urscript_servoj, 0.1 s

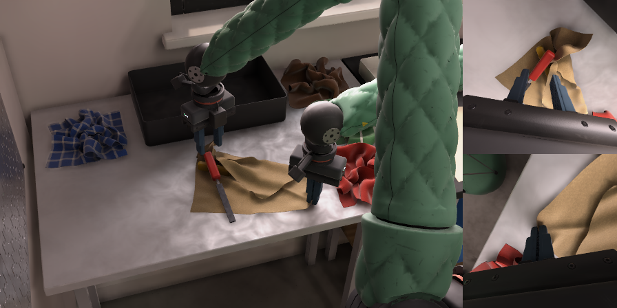R joints 103 2 -100 107 -81 77 -47, 539 258 17, 0 0 -100, 50 86 0, 2. L joints 145 -8 145 115 38 45 -23, 651 479 93, 0 0 -100, 53 -85 0, 36. Torso joints 549. Camera -356 519 943, 75 -7 -66, -9 -100 0
servoj([1.8047, 0.0402, -1.7515, 1.8740, -1.4063, 1.3437, -0.8198]) # right
rq_move(251) # right
servoj([2.5258, -0.1482, 2.5285, 2.0070, 0.6612, 0.7793, -0.4008]) # left
rq_move(170) # left
set_torso([0.549])

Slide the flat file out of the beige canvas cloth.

servoj([1.8053, 0.0395, -1.7510, 1.8735, -1.4054, 1.3444, -0.8189]) # right
rq_move(254) # right
servoj([2.5258, -0.1439, 2.5384, 2.0375, 0.6743, 0.7483, -0.5746]) # left
